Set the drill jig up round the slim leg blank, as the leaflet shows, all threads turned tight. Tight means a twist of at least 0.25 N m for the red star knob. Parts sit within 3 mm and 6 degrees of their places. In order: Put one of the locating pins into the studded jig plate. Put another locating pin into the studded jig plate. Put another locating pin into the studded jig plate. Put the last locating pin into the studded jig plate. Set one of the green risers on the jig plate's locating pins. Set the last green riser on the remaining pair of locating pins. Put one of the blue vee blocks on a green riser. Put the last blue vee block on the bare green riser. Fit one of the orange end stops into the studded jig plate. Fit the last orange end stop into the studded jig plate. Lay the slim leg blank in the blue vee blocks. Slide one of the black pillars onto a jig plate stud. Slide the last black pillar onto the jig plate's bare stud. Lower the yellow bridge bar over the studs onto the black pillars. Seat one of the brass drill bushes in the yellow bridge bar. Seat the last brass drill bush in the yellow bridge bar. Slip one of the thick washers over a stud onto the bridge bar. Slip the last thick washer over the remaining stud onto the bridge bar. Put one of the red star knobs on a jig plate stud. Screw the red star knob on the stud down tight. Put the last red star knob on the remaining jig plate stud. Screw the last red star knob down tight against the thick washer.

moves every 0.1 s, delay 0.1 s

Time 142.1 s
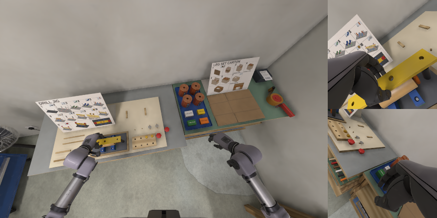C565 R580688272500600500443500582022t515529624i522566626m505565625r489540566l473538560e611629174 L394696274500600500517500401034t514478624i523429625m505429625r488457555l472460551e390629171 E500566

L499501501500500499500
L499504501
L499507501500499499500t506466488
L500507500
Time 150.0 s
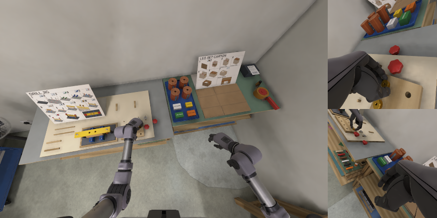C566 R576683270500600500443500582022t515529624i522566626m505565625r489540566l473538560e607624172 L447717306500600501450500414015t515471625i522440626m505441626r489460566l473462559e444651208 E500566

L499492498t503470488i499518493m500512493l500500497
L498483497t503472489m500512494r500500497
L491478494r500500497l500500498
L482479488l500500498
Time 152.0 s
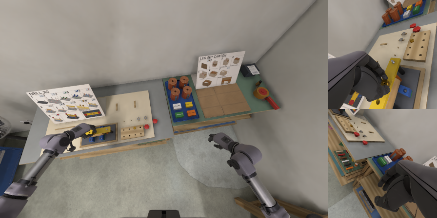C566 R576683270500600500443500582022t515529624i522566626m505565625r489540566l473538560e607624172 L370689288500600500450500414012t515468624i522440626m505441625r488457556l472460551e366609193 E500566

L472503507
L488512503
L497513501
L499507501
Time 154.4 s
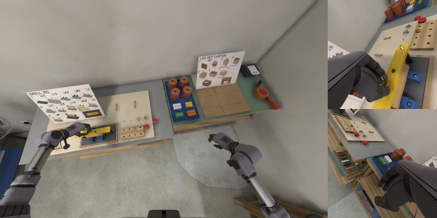C566 R576683270500600500443500582022t515529624i522566626m505565625r489540566l473538560e607624172 L359694291500600501450501414016t515470624i522439626m505440625r488457556l472460551e369614200 E500566

L500492500i500499500m500499500
L500488500t500504499i500495499m500495499
L499488499t500507500i501491499m500492500r500502505l500501504
L497492495498500501500t500508501i501491499m500491500r500501505l501503505
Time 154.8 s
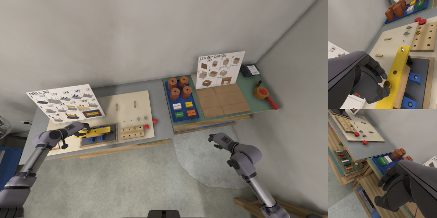C566 R576683270500600500443500582022t515529624i522566626m505565625r489540566l473538560e607624172 L359690291500600501450501414020t515472623i522436626m505437625r488458556l472460551e367611199 E500566

L495497491495500502500t500504501r500501505l501502506
L494502489494500503500i500498500m500497500r500501505l500501505
L494504490495500503500r500501505
L496505493l500500502
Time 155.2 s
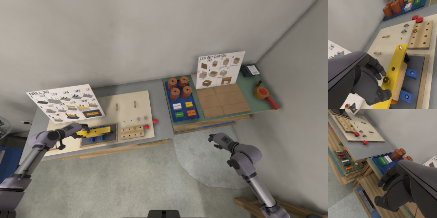C566 R576683270500600500443500582022t515529624i522566626m505565625r489540566l473538560e607624172 L357690286496600494450493414033t515477624i523429625m505430625r489460564l473462558e365608198 E500566

L498506497l500500501
L501507499499500500500
L501507499
L501509497
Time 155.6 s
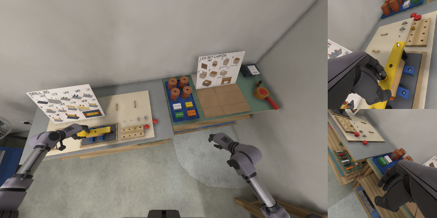C566 R575683270500600500443500582022t515529624i522566626m505565625r489540566l473538560e607624172 L357692286496600493450492414032t515477625i523430625m505430625r489460566l473462559e366610198 E500566

L501510496m500498501
L501509497
L501508497m500496502
Li500496501m500495502
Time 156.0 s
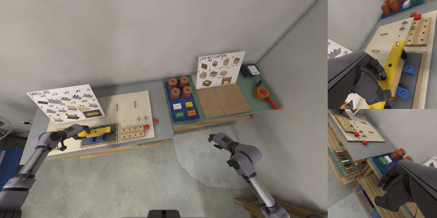C566 R575683270500600500443500582022t515529624i522566626m505565625r489540566l473538560e607624172 L357693286496600493450492414030t515477625i522432624m505432624r489460566l473462559e366611198 E500566

Li500495502
Li500494502m500494503
hold
L501509496i501494501m500494502
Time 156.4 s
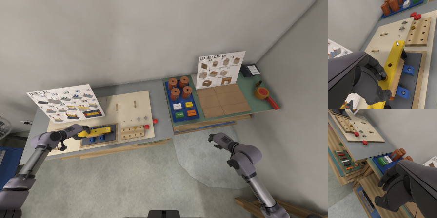C566 R575683270500600500443500582022t515529624i522566626m505565625r489540566l473538560e607624172 L357693286496600493450492414031t515477625i522431625m505431625r489460566l473462559e366611198 E500566

L502511495i501494501m500494502
L502513494
L502516492i501494502m500494502
L503518491i501493502
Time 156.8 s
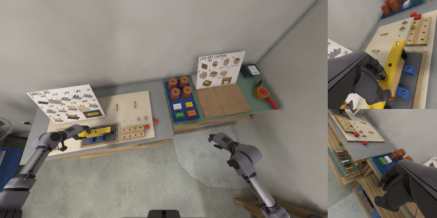C566 R575683270500600500443500582022t515529624i522566626m505565625r489540566l473538560e607624172 L357693286496600495450493414031t515477625i522431625m505431625r489460566l473462559e367611198 E500566

L503520490m500493502
Li501491502m500492502
hold
Li501490503m500491503
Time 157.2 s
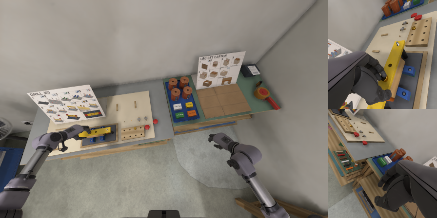C566 R575684270500600500443500582022t515529624i522566626m505565625r489540566l473538560e607624172 L357694286497600496450495414031t515477625i522432624m505431624r489460566l473462559e367611198 E500566

Li501489503
Lm500490504
L502515492i501488503
L502510495
L502506498i501488503m500490504
L502501500i501488503
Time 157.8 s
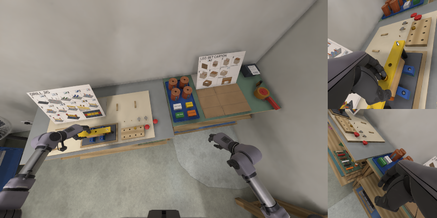C566 R575683270500600500443500582022t515529624i522566626m505565625r489540566l473538560e607624172 L357693286496600494450493414033t515477625i523430626m505428626r489460566l473462559e367611198 E500566

L506495499
L512490496499500501500i501492501
L526495487500500500500i500504499m500501499
L540504479i499509498m500507497
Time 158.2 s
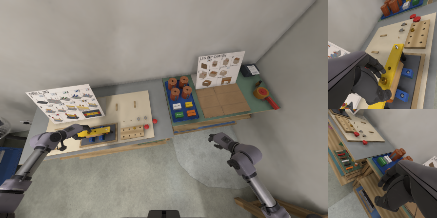C566 R576683270500600500443500582022t515529624i522566626m505565625r489540566l473538560e607623172 L360690285496600493450492414043t515477625i524419628m505421629r489460566l473462559e365608197 E500566

L551511477501500499500i499509498m500508497
L553511481
L554512491502500499500
L553513502
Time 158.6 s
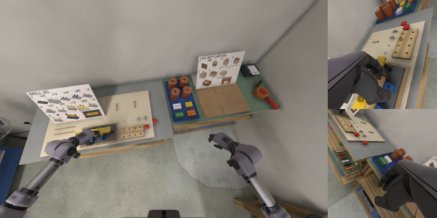C566 R575683270500600500443500582022t515529624i522566626m505565625r489540566l473538560e607624172 L381694276496600494450493414034t515477625i523428626m505429625r489460566l473462559e366608187 E500566

L552513514502500499500
L550513523
L548513528501500499500
L548512529501500499500
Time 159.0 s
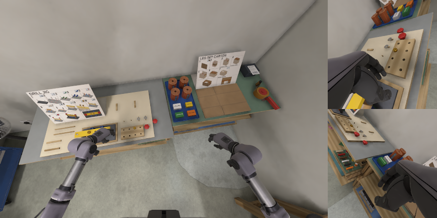C566 R575683269500600500443500582022t515529624i522566626m505565625r489540566l473538560e607624172 L402700283497600497450496414034t515477625i523429626m505429625r489460566l473462559e388632184 E500566

L547512529502501499500
L547512529
L547513529501500499500
L545512528501500499500
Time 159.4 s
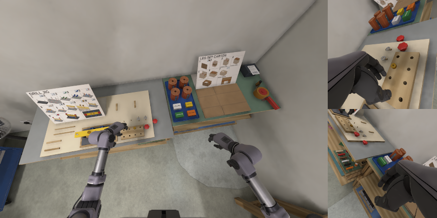C566 R576683270500600500443500582022t515529624i522566626m505565625r489540566l473538560e607624172 L422705295499600498449498414034t515477625i523429626m505429625r489460566l473462559e415647195 E500566

L535510521501500499500
L524507515
L511505507501500500500
L503504502
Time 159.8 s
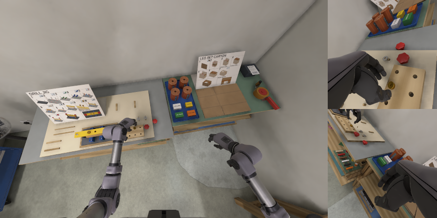C566 R576683270500600500443500582022t515529624i522566626m505565625r489540566l473538560e607624172 L436708303500600499449500414034t515477625i523429626m505429625r489460566l473462559e432651205 E500566

hold
hold
hold
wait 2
L500509500
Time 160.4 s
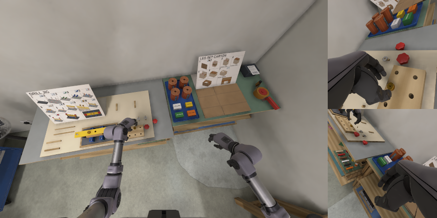C566 R576683270500600500443500582022t515529624i522566626m505565625r489540566l473538560e607624172 L436709303500600500449500414034t515477625i523429626m505429625r489460566l473462559e434651205 E500566

L500517500t500499500i500503500m500502500
L501520500t500495500i499506500m500505500
L500518500i499506500m500505500
L500511500t500495500i499507500m500505500
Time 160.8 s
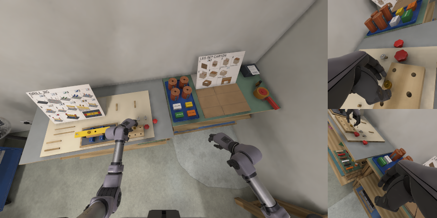C566 R576683270500600500443500582022t515529624i522566626m505565625r489540566l473538560e607624172 L436715303500600500449500414030t515476625i522431626m505431625r489460566l473462559e434651206 E500566

Lt500495500i499507500m500505500
Lt500495500i499507500m500505500
Lt500495500i499508499m500505500
Lt500499500i500503499m500505500
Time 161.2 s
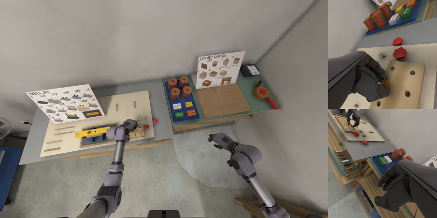C566 R576683270500600500443500582022t515529624i522566626m505565625r489540566l473538560e607624172 L436717304500600500449501414017t515470625i522438627m505438625r489460566l473462559e434651206 E500566

Lm500505500
Lt500494498i499506498m500502499
Lt501483495i499512497m500506497r500500498l500500498
L500500499t503473490i499517494m500511494r500500497
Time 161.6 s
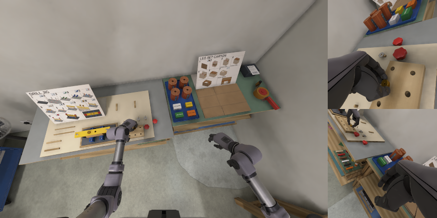C566 R576683270500600500443500582022t515529624i522566626m505565625r489540566l473538560e607624172 L436717304500600500449500414015t515470625i522439626m505441626r489460566l473462559e434651206 E500566

L500492499t503471488i498518493m500513493l500500497
L498483499i498518493m500513493r500500497
L489477503t504472489r500500497l500500498
L478477508t504475491i499517494m500511495l500500498
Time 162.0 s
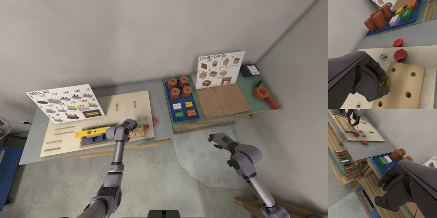C566 R576683270500600500443500582022t515529624i522566626m505565625r489540566l473538560e607624172 L436714304500600500449500414012t514467624i522440626m505441625r489460562l473462556e434651206 E500566

L464479515t503480493i499514495m500509496r500500497l500500498
L454481518l500499498
L448482518r500499497l500499498
L448482515l500499498
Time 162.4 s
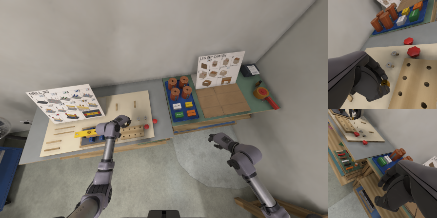C566 R575683270500600500443500582022t515529624i522566626m505565625r489540566l473538560e607624172 L420704310500600500449500414012t515468624i522440626m505441625r489460559l473462554e416648212 E500566

L446482508
L446481499r500499499l500499498
L447481487
L450482479
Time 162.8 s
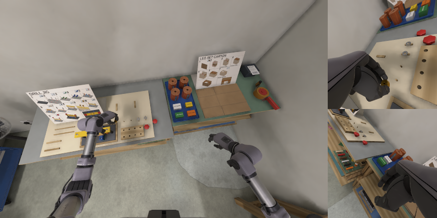C566 R576683270500600500443500582022t515529624i522566626m505565625r489540566l473538560e607624172 L400698312500600500449500414012t515468624i522440626m505441625r488459557l473461552e401641214 E500566

L454483472
L458484468
L461485466t503478493i499515495r500499499l500499500
L465489469
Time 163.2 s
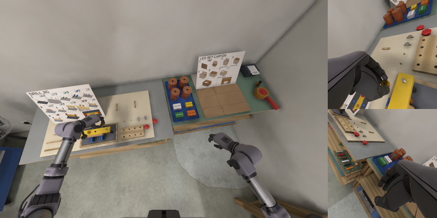C566 R576683270500600500443500582022t515529624i522566626m505565625r489540566l473538560e607623172 L380690302500600500449500414012t515468624i522440626m505441625r488458556l472460551e379627203 E500566

L477501480t504477491i499516494m500510495
L488511490
L498512497
L499507500
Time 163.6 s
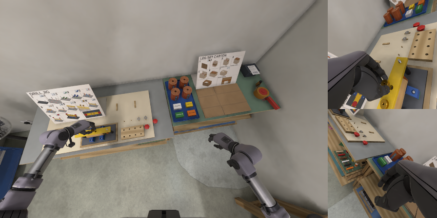C566 R576683270500600500443500582022t515529624i522566626m505565625r489540566l473538560e607624172 L370690292500600500449500414012t515468624i522440626m505441625r488457555l472459551e369614197 E500566

hold
L500501500
hold
hold
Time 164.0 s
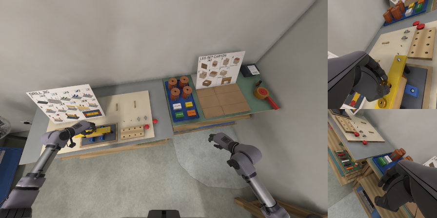C566 R576683270500600500443500582022t515529624i522566626m505565625r489540566l473538560e607624172 L370691292500600500449500414012t515468624i522441626m505441625r488457555l472459551e370616198 E500566

L500502501
L500504501
L501506500
L500505500
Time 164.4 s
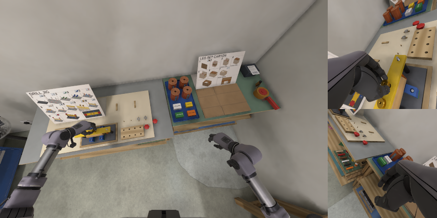C566 R576683270500600500443500582022t515529624i522566626m505565625r489540566l473538560e607624172 L370692292500600500449500414012t515468624i522441626m505441625r488457555l472459551e371617198 E500566

L500505500
L500505499
L500505498t503474490i499517493m500510495
Lt503472489i498518493m500511495
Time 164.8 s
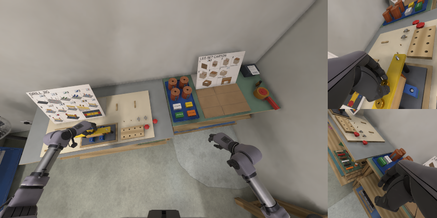C566 R576683270500600500443500582022t515529624i522566626m505565625r489540566l473538560e607624172 L370694292500600500449500414012t515468624i522440626m505442624r488457555l472459551e372618198 E500566

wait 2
L500502499t501485496i499509497m500506498
L500500500t501500500i500501500m500501500
Lt500501500i500499500m500499500
L499500500
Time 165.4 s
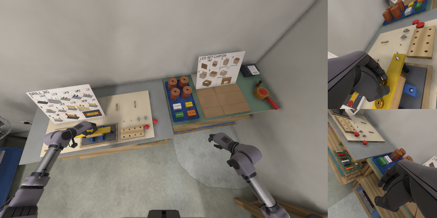C566 R576683270500600500443500582022t515529624i522566626m505565625r489540566l473538560e607624172 L370694293500600500449500414013t515469624i522440626m505441625r488457555l472459551e372618198 E500566

L500496500t500500499i500499499m500499499
L500492500500500499500m500499500
L500489500t500504500i500495500m500495500r500500501
L499488499t500508501i501490500m500491501r500502505l500502504
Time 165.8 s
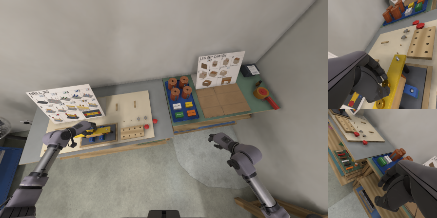C566 R576683270500600500443500582022t515529624i522566626m505565625r489540566l473538560e607624172 L370692293501600500449501414016t515470624i522438626m505440625r488457555l472459551e370616198 E500566

L497492495498500502500m500491501r500501505l500501504
L495497491496500503500t500504500m500494500r500501505l500501504
L494501489495500503500r500501505l500501504
L493504489495500503500m500499500r500501505l500501504
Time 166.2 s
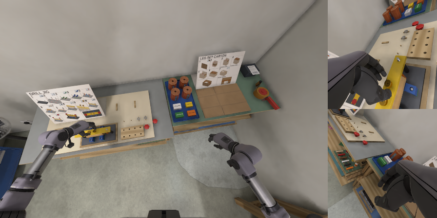C566 R576683270500600500443500582022t515529624i522566626m505565625r489540566l473538560e607624172 L368689290498600497449496414033t515477625i523429626m505430625r488458561l473461555e367612197 E500566

L496506493496500503500r500501504l500501504
L499507497
L501506499500500500500
L500507498
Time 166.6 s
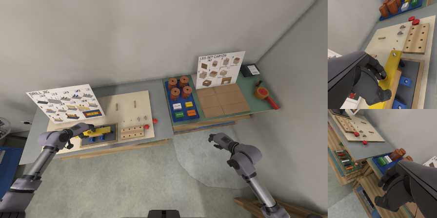C566 R576683270500600500443500582022t515529624i522566626m505565625r489540566l473538560e607624172 L367691287495600492450491414033t515477624i523429626m505430625r489460566l473462559e368613196 E500566

L500510497i500499500
L500511496m500498501
L501509497m500497501
Li500496501m500496501
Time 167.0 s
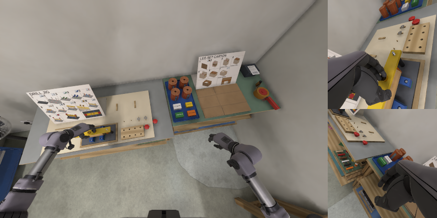C566 R575683270500600500443500582022t515529624i522566626m505565625r489540566l473538560e607624172 L367693287496600494449492414030t515477624i522432624m505432624r489460566l473462560e369614196 E500566

Lm500495502
L500508496i500494501m500494502
Li501494502m500493502
L500510496i501493502
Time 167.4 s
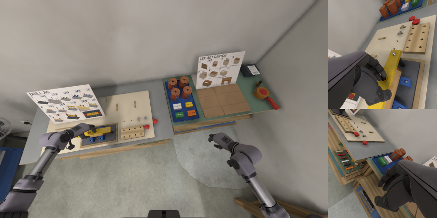C566 R575683270500600500443500582022t515529624i522566626m505565625r489540566l473538560e607624172 L367693288496600494449493414030t515477624i522432624m505432624r489460566l473462560e369614196 E500566

L500513495m500493503
L501515494i501493502m500493503
L501516493i501492502m500493503
L501517491
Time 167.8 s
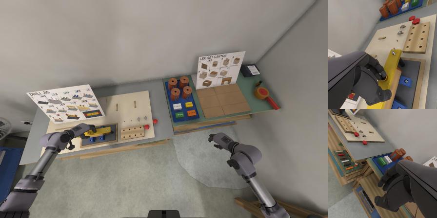C566 R575683270500600500443500582022t515529624i522566626m505565625r489540566l473538560e607624172 L367693288496600495449493414032t515477624i522431624m505430624r489460566l473462560e369615196 E500566

L502519489m500493503
Li501491503m500492503
L501519489
Li501490503
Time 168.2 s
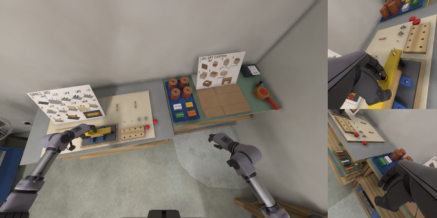C566 R580684274500600500442500582022t515529624i522566626m505565625r489540566l473538560e613624176 L372694290497600496450495414031t515477624i522431624m505430624r489460566l473462560e375615198 E500566

Lm500491503
L502519490i501489503
L501515492
L501510495m500491503
L501506498i501488502m500492503
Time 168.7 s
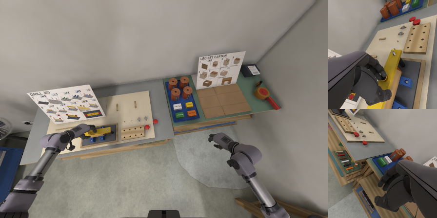C566 R575683270500600500443500582022t515529624i522566626m505565625r489540566l473538560e607624172 L367693287497600496449495414032t515477624i522431625m505429625r489460566l473462560e369614195 E500566

L501502500
L501497501
L501493501m500495502
L501490501i500503499m500499500
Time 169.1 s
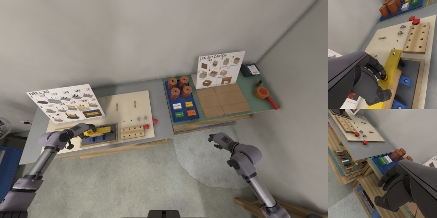C566 R576683270500600500443500582022t515529624i522566626m505565625r489540566l473538560e607624172 L367692288496600493449492414040t515477624i523421627m505424627r489460566l473462560e369614197 E500566

L500489500i499508499m500506498
L500493500i499509498m500507497
hold
hold
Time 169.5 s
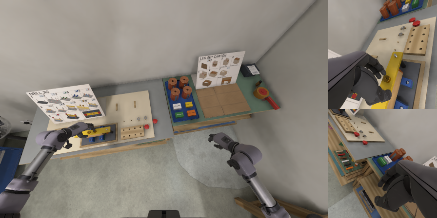C566 R575683270500600500443500582022t515529624i522566626m505565625r489540566l473538560e607623172 L367688288495600493449491414036t515478624i523427626m505427626r489460566l473462560e366610196 E500566

Lm500501500
hold
Lt500503501i501495502m500504498
Lt499514502i501484503m500517487
Lt500526501i503474501m500526469
Lt500529498i503473498m500523460
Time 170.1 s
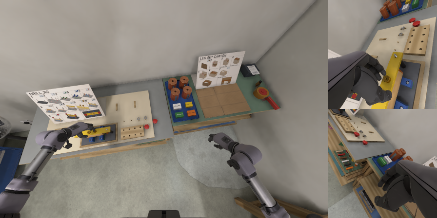C566 R576683270500600500443500582022t515529624i522566626m505565625r489540566l473538560e607624172 L367688288495600493450491414038t515482625i523423627m505435622r489460566l473462560e366610196 E500566

Lt501522497i502482497m500510468
Lt500511497m500502480
Lm500500491
Lm500500495
